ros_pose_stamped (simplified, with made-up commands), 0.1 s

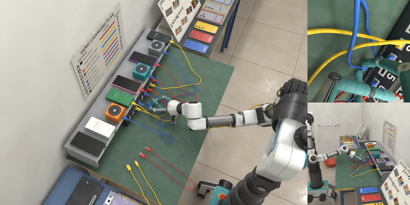R 633 -219 5, 82 -9 -57, 56 -7 82, 38, tips 0 54 154, 11 5 199, -10 5 198. Base. Camera 223 572 1385, 25 -49 -83, -90 -44 -1
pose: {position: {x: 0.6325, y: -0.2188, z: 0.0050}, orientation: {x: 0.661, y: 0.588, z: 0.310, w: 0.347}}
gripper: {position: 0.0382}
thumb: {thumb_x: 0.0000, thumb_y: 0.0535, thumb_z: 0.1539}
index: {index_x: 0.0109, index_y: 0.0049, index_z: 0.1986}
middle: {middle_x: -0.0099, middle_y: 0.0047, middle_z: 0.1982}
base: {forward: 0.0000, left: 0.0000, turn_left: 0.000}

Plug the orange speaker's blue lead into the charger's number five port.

pose: {position: {x: 0.6276, y: -0.2182, z: 0.0045}, orientation: {x: 0.660, y: 0.581, z: 0.315, w: 0.356}}
gripper: {position: 0.0235}
thumb: {thumb_x: 0.0000, thumb_y: 0.0535, thumb_z: 0.1540}
index: {index_x: 0.0057, index_y: 0.0032, index_z: 0.1970}
middle: {middle_x: -0.0047, middle_y: 0.0026, middle_z: 0.1966}
base: {forward: 0.0000, left: -0.0001, turn_left: 0.000}
